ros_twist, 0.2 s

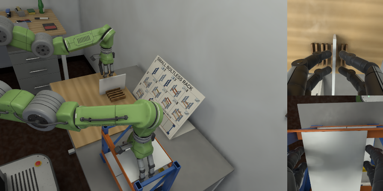R 505 -525 211, -1 0 -100, 0 100 0, 119, tips 18 -68 147, 18 67 148, -18 67 148, -18 -68 147. L 642 75 164, 0 0 -100, -1 100 0, 13, tips 18 15 147, 18 -15 146, -18 -14 146, -18 15 147. Base. Camera 251 -826 872, 46 60 -65, 85 -51 13

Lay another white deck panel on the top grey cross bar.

right_twist: {linear: {x: 0.003, y: 0.001, z: 0.004}, angular: {x: 0.00, y: 0.00, z: 0.00}}
right_gripper: {position: 0.122}
right_thumb: {thumb_x: 0.000, thumb_y: -0.010, thumb_z: 0.000}
right_index: {index_x: 0.000, index_y: 0.000, index_z: 0.000}
right_middle: {middle_x: 0.000, middle_y: 0.000, middle_z: 0.000}
right_ring: {ring_x: 0.000, ring_y: 0.000, ring_z: 0.000}
left_twist: {linear: {x: 0.000, y: 0.000, z: 0.000}, angular: {x: 0.00, y: 0.00, z: 0.00}}
left_gripper: {position: 0.013}
left_thumb: {thumb_x: 0.000, thumb_y: 0.000, thumb_z: 0.000}
left_index: {index_x: 0.000, index_y: 0.000, index_z: 0.000}
left_middle: {middle_x: 0.000, middle_y: 0.000, middle_z: 0.000}
left_ring: {ring_x: 0.000, ring_y: 0.000, ring_z: 0.000}
cmd_vel: {linear: {x: 0.000, y: 0.000}, angular: {z: 0.00}}
